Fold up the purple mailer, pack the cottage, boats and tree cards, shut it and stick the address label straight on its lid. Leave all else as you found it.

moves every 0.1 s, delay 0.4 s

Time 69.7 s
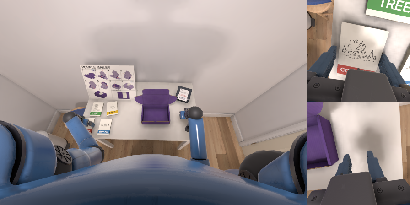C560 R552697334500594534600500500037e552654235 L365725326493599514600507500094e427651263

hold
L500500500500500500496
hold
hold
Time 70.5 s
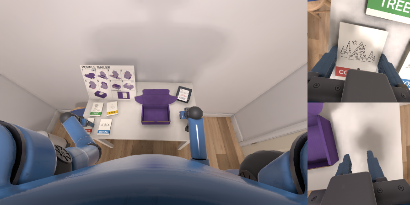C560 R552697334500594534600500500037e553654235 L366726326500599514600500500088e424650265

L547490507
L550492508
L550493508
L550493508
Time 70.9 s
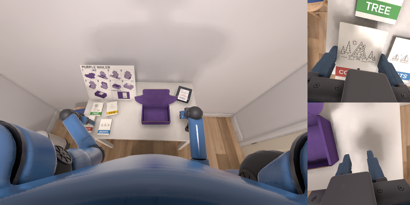C560 R552697334500594534600500500037e553654235 L373716327499599514600501500088e428651262

L551493508
L550493508
L550493508
L550494508
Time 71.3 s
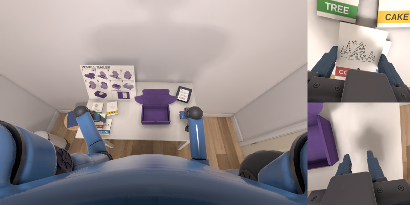C560 R552697334500594534600500500037e552654235 L395713330499599514600501500088e438654255

L550494508
L551493508
L550493509
L550493509
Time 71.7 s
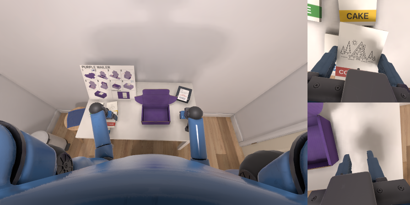C560 R552697334500594534600500500037e553654235 L418710334499599514600501500088e443654250

L551493508
L551494508
L550495509
L550496509
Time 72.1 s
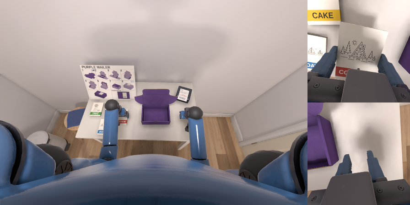C560 R552697334500594534600500500037e553654235 L440707338499599514600501500088e444654249

L551497509
L551499509
L551500509
L551501508
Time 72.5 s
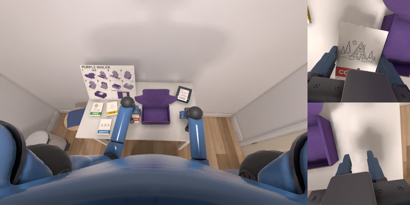C560 R552697334500594534600500500037e553654235 L463704341499599514600501500088e446654254

L551502508
L548502508
L529501505
L509500502
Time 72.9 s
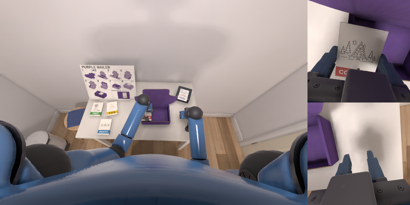C560 R552697334500594534600500500037e553654235 L486704345499599514600501500088e452652263

hold
hold
hold
hold
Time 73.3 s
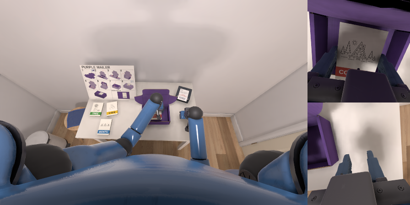C560 R552697334500594534600500500037e552654234 L501705347499599514600501500088e460649271

L500515499
L500531498500499500500
L500539499
L500539500
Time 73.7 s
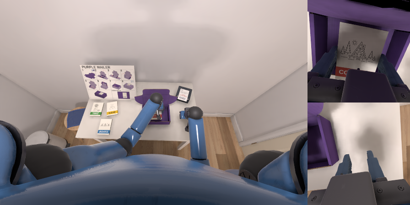C560 R552697334500594534600500500037e553654235 L502705347500599514600500500088e460649271

L500527500
L500513500500500499510
L500505500
hold
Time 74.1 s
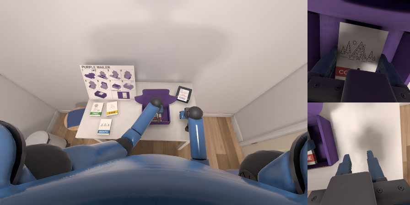C560 R552697334500594534600500500037e552654235 L502719347499599514600501501088e460649271

hold
hold
hold
hold
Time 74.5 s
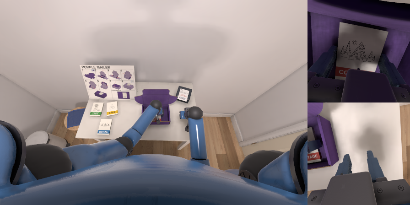C560 R552697334500594534600500500037e552654235 L502725347500599514600500501094e461649273

hold
L499478499500500501500
L497457498499501502500
L495452497499501502500
L490458495499500502500
L476474491498500502500
L461489487498500502500
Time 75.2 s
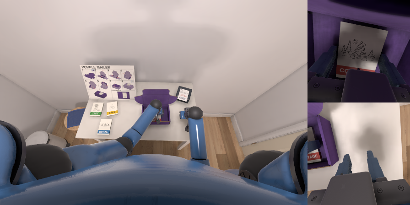C560 R552697334500594534600500500037e552654234 L501721347500599514600500501094e461649272

L453497485498500502500
L452499484499500502500
L452500484499500502500
L452500484499500502500
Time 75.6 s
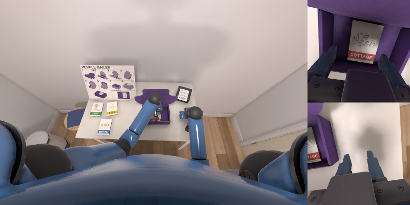C560 R552697334500594534600500500037e552654235 L496704345497599512600503500094e457651269

L453501484499500502500
L453502484498500503500
L452504485
L452505485499500502500
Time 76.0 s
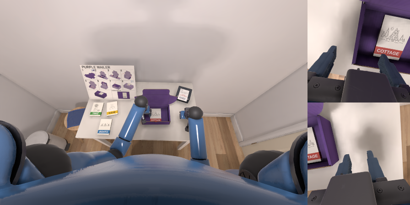C560 R552697334500594534600500500037e553654235 L475703338495599510600505500094e449653258

L453506485499500503500
L453508485499500503500
L453509484499500502500
L453509485499500502500
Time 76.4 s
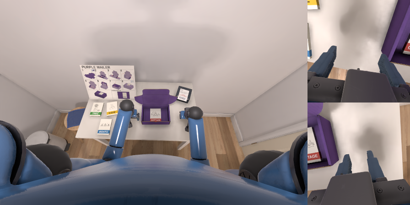C560 R552697334500594534600500500037e552654235 L453704330492599508600508499094e445654247

L453510485498499503500
L453510485
L453510485499500502500
L456509486499501503500
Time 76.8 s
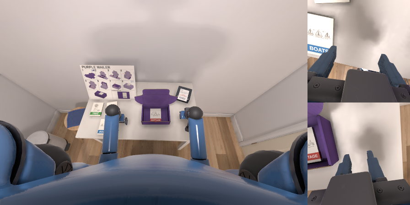C560 R552697334500594534600500500037e553654235 L432707323490599506599510499094e445654240

L473506491
hold
hold
L500499501
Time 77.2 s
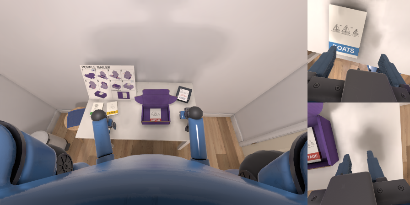C560 R552697334500594534600500500037e553654235 L411712316488599504599512499094e447654239

L499502503
L497514516
L496525528
L496524523
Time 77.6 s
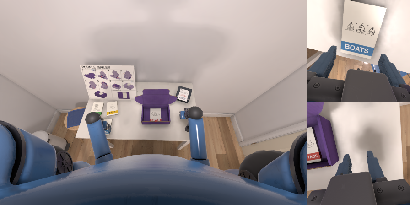C560 R552697334500594534600500500037e553654235 L405713314486599504599514499094e448654240

L497517512
L497508504500500500500
L496502500500499499500
L496503499500499493500
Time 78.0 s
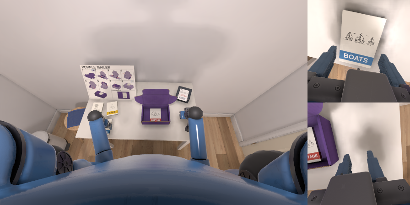C560 R552697334500594534600500500037e552654235 L403719321485599504599515499094e445654246

L498506500500500488491
L500504501500500490500
L502502500500500495500
hold
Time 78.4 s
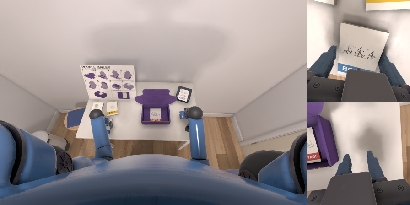C560 R552697334500594534600500500037e553654234 L402724324486599503599514499094e443654250

hold
hold
hold
L500500501500500500496
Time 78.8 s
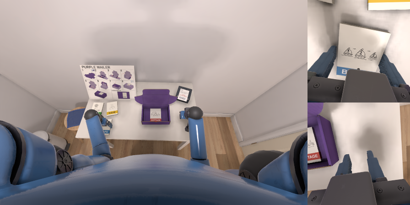C560 R552697334500594534600500500037e553654234 L402726324500600503600500499094e441654253

hold
L500499500
hold
L501491500
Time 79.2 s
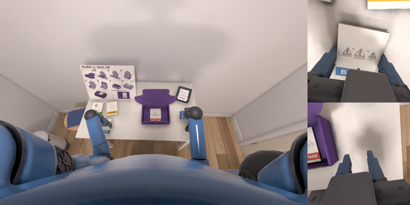C560 R552697334500594534600500500037e552654235 L402726324500600503600500499088e441654253

L503476501
L514470503
L530475506
L542481509
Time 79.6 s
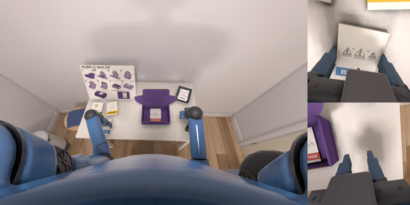C560 R552697334500594534600500500037e553654234 L402726324500600503600500499088e441654253

L547483511
L549484512
L549485511
L548485511
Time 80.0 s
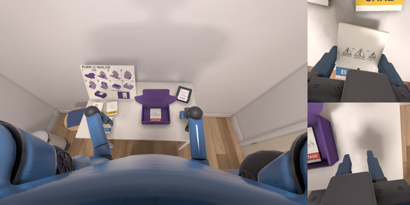C560 R552697334500594534600500500037e553654235 L409715325499600503600501499088e443654251

L549486512
L549489512500499499500
L550491512
L550494512
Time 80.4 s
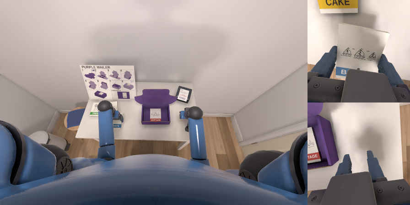C560 R552697334500594534600500500037e552654235 L430708330499600503600501499088e444654250

L550498512
L551501512
L551502512
L551503512
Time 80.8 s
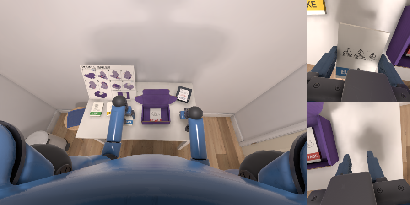C560 R552697334500594534600500500037e553654235 L452703335499600503600501500088e445654255

L551504512
L551504512
L551503512
L539502509
